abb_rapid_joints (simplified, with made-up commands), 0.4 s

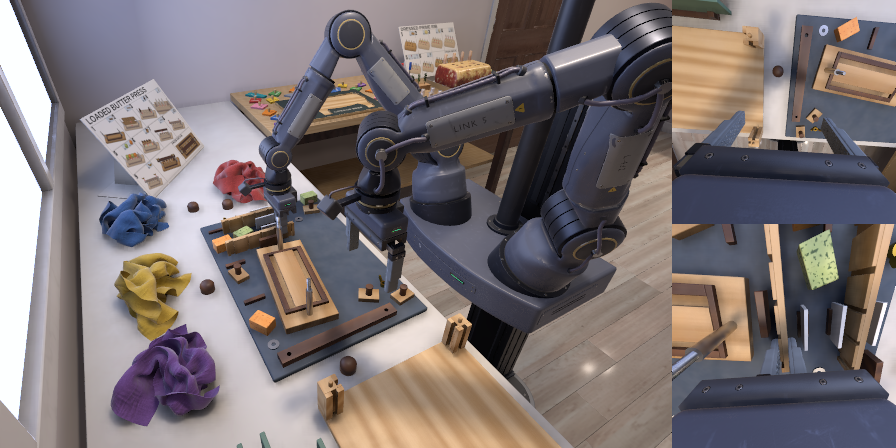R joints 9 36 -13 103 -19 37 -5, 444 -338 848, -1 0 -100, 2 -100 0, 11. L joints -25 27 1 96 -20 68 35, 438 79 1041, 0 0 -100, 0 -100 0, 110. Torso joints 528. Base. Camera 743 493 1486, -40 -71 -58, -88 48 2
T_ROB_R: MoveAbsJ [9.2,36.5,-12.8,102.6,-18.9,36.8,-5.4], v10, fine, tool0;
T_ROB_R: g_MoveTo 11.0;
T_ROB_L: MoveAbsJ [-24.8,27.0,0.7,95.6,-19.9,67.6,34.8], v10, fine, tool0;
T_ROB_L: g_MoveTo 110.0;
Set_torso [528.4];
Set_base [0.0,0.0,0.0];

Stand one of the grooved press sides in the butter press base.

T_ROB_R: MoveAbsJ [7.0,29.4,-12.4,102.0,-18.5,44.8,-5.9], v150, fine, tool0;
T_ROB_R: g_MoveTo 0.0;
T_ROB_L: MoveAbsJ [-24.8,26.9,0.7,95.7,-19.9,67.5,34.8], v10, fine, tool0;
Set_base [0.1,0.1,0.0];
